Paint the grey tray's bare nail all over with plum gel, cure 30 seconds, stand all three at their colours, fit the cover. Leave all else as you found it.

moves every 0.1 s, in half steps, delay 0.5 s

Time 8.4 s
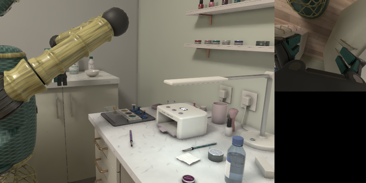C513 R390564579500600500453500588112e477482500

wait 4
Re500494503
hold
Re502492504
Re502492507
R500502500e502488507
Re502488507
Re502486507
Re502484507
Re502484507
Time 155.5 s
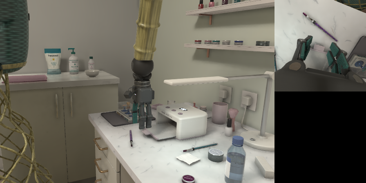C513 R505584475500600500458500591058e508414428

R544502523
R542502522
R542502519
R542502519
R532502515
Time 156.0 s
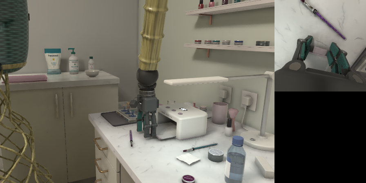C513 R511591478500600500458500591058e511422433

R522500512
R512500505
hold
hold
hold
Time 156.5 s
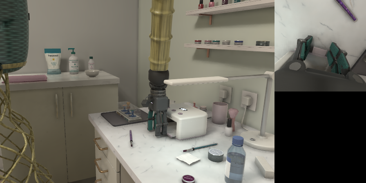C513 R523592483500600500458500591058e511425435

R490486496
R478468491500500500503
R474444490e487444488
R475422488500500500506
R477408490
R478404491499500501503
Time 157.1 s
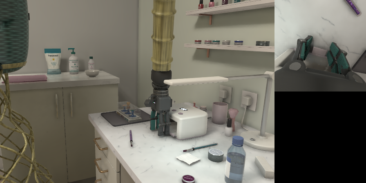C513 R525592484500600500458500591058e512426434

R481406491
R481410491e468432460
R484430494e473446470
R489450498
R494476500
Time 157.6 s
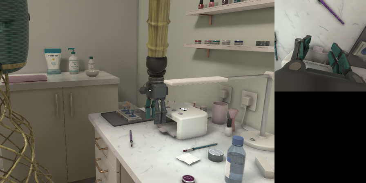C513 R519576482501600501458500591065e507411428

R499492499500500500503
R500500500
hold
hold
hold
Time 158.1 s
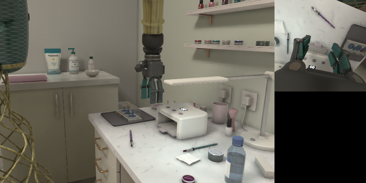C513 R515556480500600500458500591068e500396419

hold
hold
hold
hold
hold
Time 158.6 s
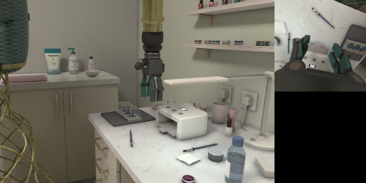C513 R515555480500600500458500591071e500395418

hold
hold
hold
hold
hold
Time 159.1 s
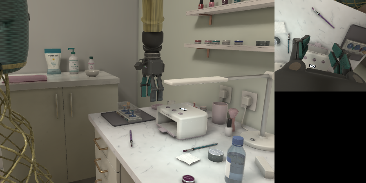C513 R515555480500600500458500591071e500395418

hold
hold
hold
hold
hold
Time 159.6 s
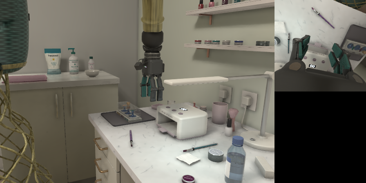C513 R515555480500600500458500591071e500395418

done
